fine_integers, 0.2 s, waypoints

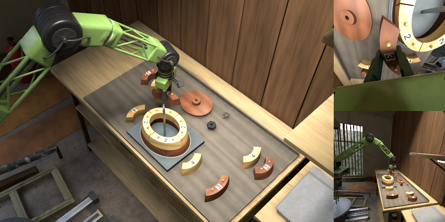R 979 -77 148, 0 1 -100, -87 -49 -1, 33. Base. Camera 378 -1012 1372, 35 54 -77, 83 -56 -2
97948,-7681,14776,-27036,15868,-24,3303,0,0,0

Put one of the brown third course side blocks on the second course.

97012,-13357,15202,-25181,18813,-40,1999,13,3,-3
